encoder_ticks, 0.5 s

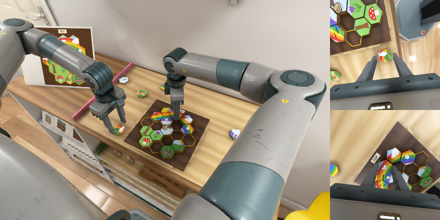R joints 90 16 -100 96 -91 79 -40, 585 -3 50, 0 0 -100, -87 -50 0, 45. L joints 89 44 -103 137 -101 81 0, 413 180 49, 0 0 -100, -100 9 0, 56. Torso joints 724. Base. Camera 120 -238 674, 55 35 -76, 49 -87 -4
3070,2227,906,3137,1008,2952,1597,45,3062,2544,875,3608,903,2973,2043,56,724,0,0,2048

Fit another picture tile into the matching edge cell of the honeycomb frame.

3058,2225,899,3131,996,2943,1596,35,3046,2540,855,3601,873,2960,2045,56,725,0,0,2048
